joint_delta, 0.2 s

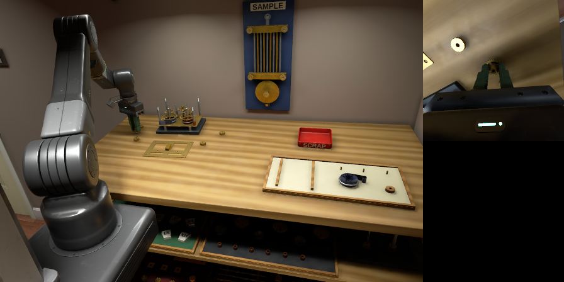R joints -25 68 51 0 61 46, 699 222 23, 0 0 -100, 35 94 0, 20. Torso joints 533. Base. Camera -379 -474 592, 84 28 -47, 27 -96 -8

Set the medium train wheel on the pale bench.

R501487502500511499500 B500500500
